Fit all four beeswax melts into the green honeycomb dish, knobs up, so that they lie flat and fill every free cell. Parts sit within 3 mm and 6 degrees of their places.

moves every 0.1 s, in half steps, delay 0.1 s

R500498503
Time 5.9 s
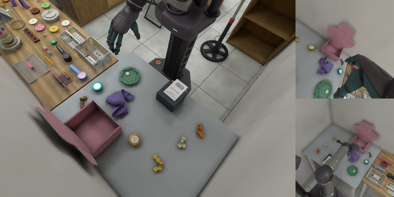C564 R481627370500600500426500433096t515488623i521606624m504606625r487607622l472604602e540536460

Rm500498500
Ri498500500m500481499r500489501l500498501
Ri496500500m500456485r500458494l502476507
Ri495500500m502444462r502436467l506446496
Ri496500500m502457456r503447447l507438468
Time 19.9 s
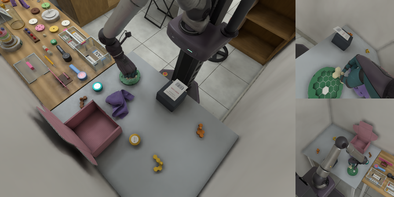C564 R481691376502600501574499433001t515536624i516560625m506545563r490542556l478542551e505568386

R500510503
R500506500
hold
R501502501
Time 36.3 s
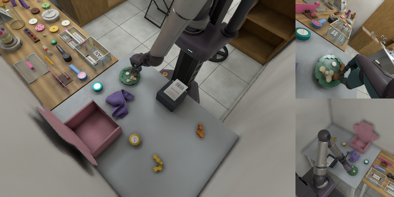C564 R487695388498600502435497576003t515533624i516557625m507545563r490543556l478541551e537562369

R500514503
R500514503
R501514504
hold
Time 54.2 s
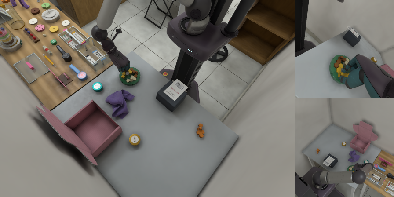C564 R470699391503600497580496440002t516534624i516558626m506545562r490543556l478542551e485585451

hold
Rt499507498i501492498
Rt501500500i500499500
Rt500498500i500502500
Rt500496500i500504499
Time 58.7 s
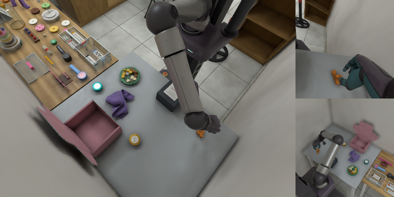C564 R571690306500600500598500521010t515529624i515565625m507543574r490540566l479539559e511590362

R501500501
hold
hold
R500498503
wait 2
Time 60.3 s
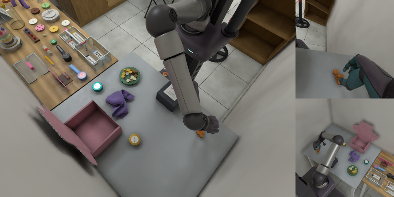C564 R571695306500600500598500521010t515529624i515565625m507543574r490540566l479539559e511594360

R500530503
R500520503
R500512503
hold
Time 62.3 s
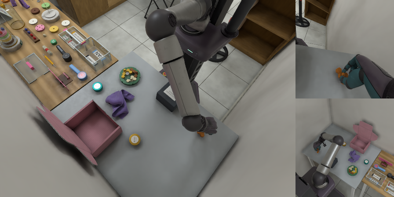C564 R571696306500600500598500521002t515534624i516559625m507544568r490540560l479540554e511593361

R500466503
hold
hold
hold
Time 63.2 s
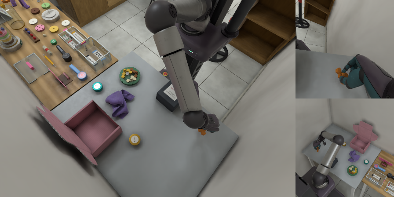C564 R568689308500600500598500519002t515533624i516558626m507544566r490541558l479541552e508587366

R407454576500520500500
R401456585500522497500
R401458587499526499500e459440616
R401460590499528499500t502507498i501494498m500501499r500501500
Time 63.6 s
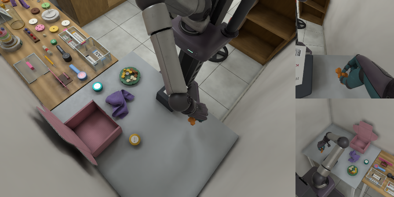C564 R553681321501600499600499508002t515533624i516558626m507544566r490541558l479541552e499577385

R402466595500530500500t501506498
R403474596499532499500t502507498i501493497r500501499
R403484599499536499500t501509498i501492497m500500499l500501499
R402494597499536499500t501506498i500495498
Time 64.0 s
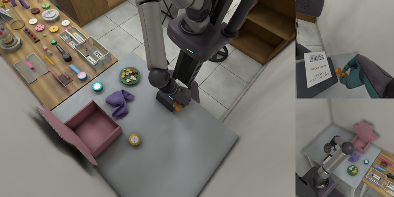C564 R536676336501600498599499489003t516533624i516558625m507545565r490542558l479541552e495568406

R399504597500536500500t501507498i501493498
R399510594500534500500t501509498i501492498r500501499
R398516593500532500500t501510497i502490497m500500499
R397518591500530500500t500505499i500494499
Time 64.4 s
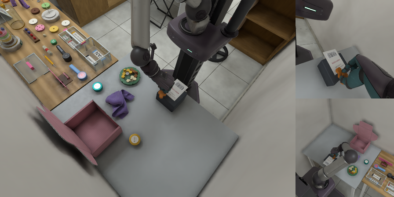C564 R519677352501600497595498469002t516534624i516558625m507544564r490543557l478542552e494566426

R395520590500530500500
R395520590500528500500i500494498m500500501r500499501l500499501
R395522587500528500500
R396524584500526500500
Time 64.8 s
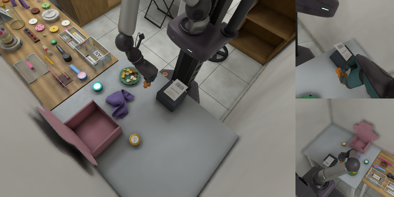C564 R501680367501600496588497453003t515533624i516558626m507544564r490542557l478541552e493568440

R399526582500526500500e496522556
R403528578499524501500e493526549
R422528563499518501500e491526538
R446528545500512500500e488526526
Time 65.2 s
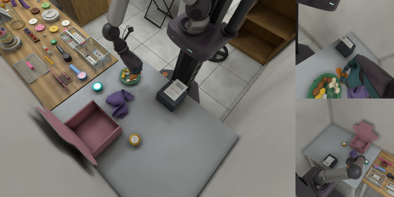C564 R483685380501600496580497440003t515533624i516558625m507544564r490542558l478541552e492572449

R472526525500506500500e489522512
R488520511
R497514503
R501508501
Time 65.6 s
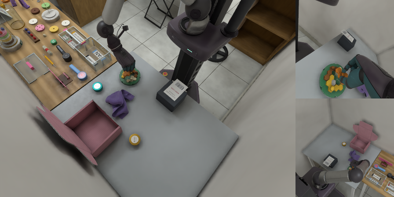C564 R478689385501600495578496437003t515533624i516558625m507544564r490542558l478541552e490576451

R503506500
hold
hold
R503500500
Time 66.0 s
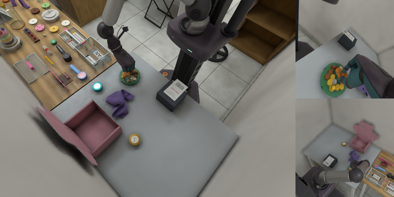C564 R478690385501600495578497437003t515533624i516558625m507544564r490542558l478541552e490576451

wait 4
R503500497
hold
hold
hold
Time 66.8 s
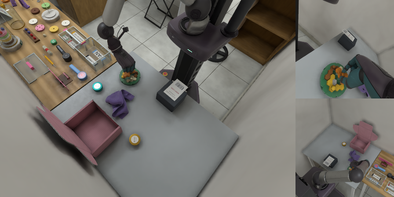C564 R478691384501600495578497437003t515533624i516558625m507544564r490542558l478541552e490576451

hold
R503500500
R504506502499498501500
R506510500
R504512502498496504500
R503512500
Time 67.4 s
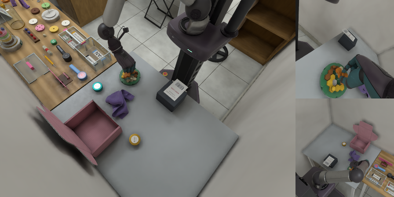C564 R479692384500600495578497438003t515533624i516558625m507544564r490542558l478541552e489577451

R503512500
R503512500
R503512500
R503512500
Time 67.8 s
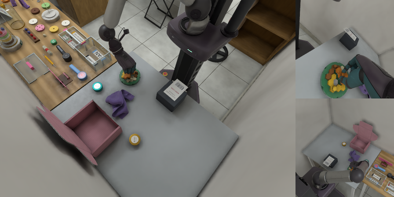C564 R479694384499600495579497439003t515533624i516558625m507544564r490542558l478541552e488579451

R503512500
R501512501
R501512501
R501514501
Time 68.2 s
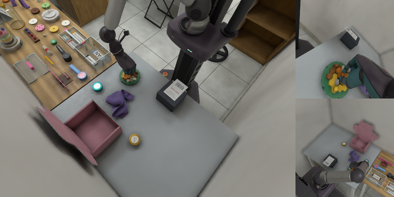C564 R479696384499600495579498439003t515533624i516558625m507544564r490542558l478541552e487580450

R503514500
R503510500
hold
hold
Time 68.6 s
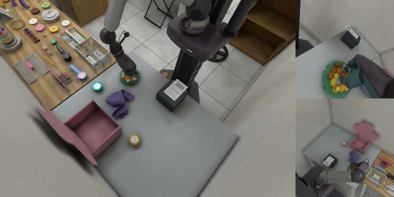C564 R479699384499600495579497439003t515533624i516558625m507544564r490542558l478541552e486582450

R500500500t500507498i501494498
hold
hold
Rt500505499i501496499
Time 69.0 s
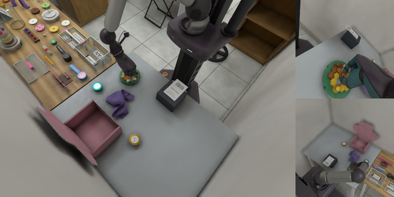C564 R479699384499600495579497439003t515533624i516558625m507544564r490542558l478541552e486582450

Rt500502500i500498500
Rt500499500i500501500
Rt500497500i499503500
Rt500496500i499505500
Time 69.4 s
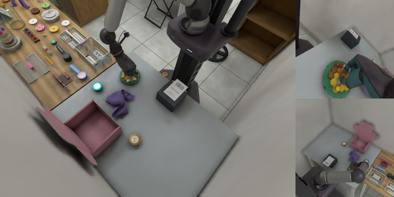C564 R479699384499600495579497439005t515531625i516559625m507545564r490542558l478541552e486582450

hold
Rt500499500
hold
Ri499503500
hold
R503496500i500503500
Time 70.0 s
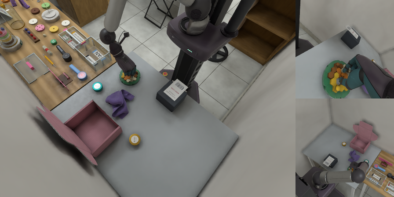C564 R479699384499600495579497439009t515529625i515562625m507545565r490542558l478541552e486582450

R504478502
R504450502i500502500
R510416505503500503500i500501500m500501503r500499504l500500502
R522392510504500504500t500494500i500506500m499501504l500500503
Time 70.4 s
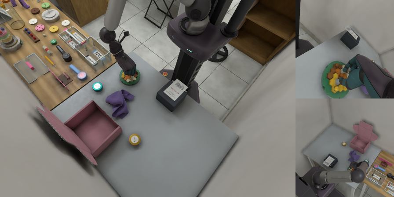C564 R479694385499600495579498439010t515529625i515565625m507545565r490542558l478541552e490577451

R543388521t500482500i500517500m499500505l500499503
R566398532t500471500i500528500m500497505r500500502
R587420544t501468499i500531499m500498505r500500502l500500502
R596440548t500476499i500522499m500499504l500500502
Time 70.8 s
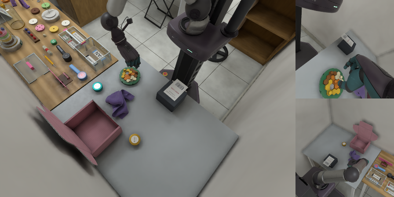C564 R486676388496600496579500439041t515509625i515587626m506543571r490541562l478540556e505561454

R587460544t500485498i500513498r500500502
R569476535i500506499r500499503l501499503
R540488521t500497499
hold
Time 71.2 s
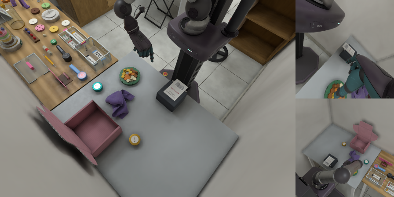C564 R500669395496600496579501439070t515489623i515605624m506543574r490540565l478540558e518553457

R505498503m500500501
hold
hold
hold
